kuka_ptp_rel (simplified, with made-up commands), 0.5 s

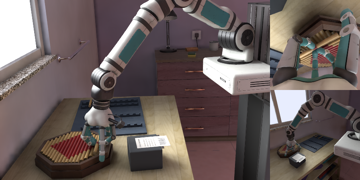R joints -21 52 84 -8 35 37, 674 214 52, 17 -3 -98, 97 -16 17, 10, tips 0 -13 132, 95 -31 142, 7 11 132, -7 11 132, -95 -31 142. Torso joints 713. Base. Camera 649 1249 588, -11 -94 -31, -99 13 -4

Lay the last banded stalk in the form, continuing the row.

PTP_REL {A1 0.04, A2 0.19, A3 -0.06, A4 -0.02, A5 -0.14, A6 -0.03}
GRIP(9.5)
SET_thumb({thumb_x 0.0, thumb_y -3.7, thumb_z 1.7})
SET_middle({middle_x 1.4, middle_y 2.7, middle_z 1.9})
SET_ring({ring_x -1.4, ring_y 2.5, ring_z 1.8})
